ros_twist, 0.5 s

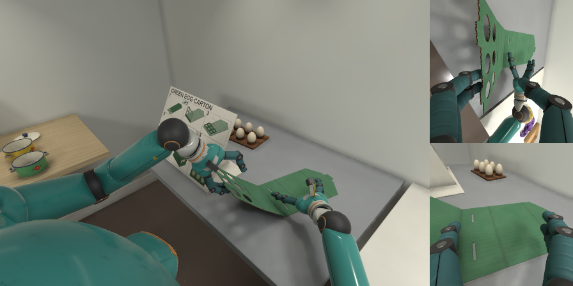R 653 -200 50, 82 45 -35, 52 -85 13, 126, tips 0 -76 145, 12 74 147, -12 74 147. L 492 -36 183, 47 -41 -78, 58 -53 62, 55, tips 0 36 146, 12 -36 147, -12 -35 147. Base. Camera -14 -229 644, 76 36 -54, 40 -92 -6

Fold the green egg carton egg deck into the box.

right_twist: {linear: {x: -0.158, y: -0.015, z: 0.099}, angular: {x: 0.04, y: -0.10, z: -0.06}}
right_gripper: {position: 0.126}
right_thumb: {thumb_x: 0.000, thumb_y: 0.005, thumb_z: 0.001}
right_index: {index_x: 0.000, index_y: 0.000, index_z: 0.000}
right_middle: {middle_x: 0.000, middle_y: 0.000, middle_z: 0.000}
left_twist: {linear: {x: -0.002, y: 0.000, z: -0.002}, angular: {x: 0.00, y: 0.00, z: 0.00}}
left_gripper: {position: 0.054}
left_thumb: {thumb_x: 0.000, thumb_y: 0.000, thumb_z: 0.000}
left_index: {index_x: 0.000, index_y: 0.000, index_z: 0.000}
left_middle: {middle_x: 0.000, middle_y: 0.000, middle_z: 0.000}
cmd_vel: {linear: {x: 0.000, y: 0.000}, angular: {z: 0.000}}
